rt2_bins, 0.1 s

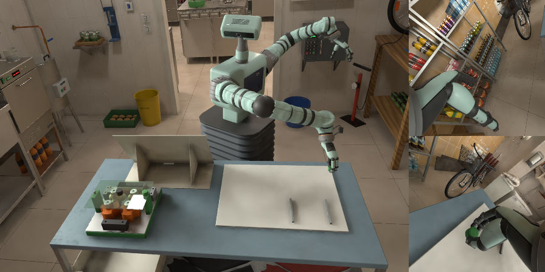R 593 -196 95, 1 0 -100, 65 -76 0, 18, tips 13 24 104, 20 55 105, 5 54 105. L 360 472 329, 0 0 -100, -100 0 0, 81, tips 13 10 103, 18 -89 104, 3 -89 105. Base. Camera 942 -1367 1003, -57 63 -53, 77 63 -9

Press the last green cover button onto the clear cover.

0 129 128 136 128 128 128 246 127 128 128 128 128 128 128 128 128 128 128 128 128 128 128 0 128 128 128 128 128 128 128 128 128 128 128 128
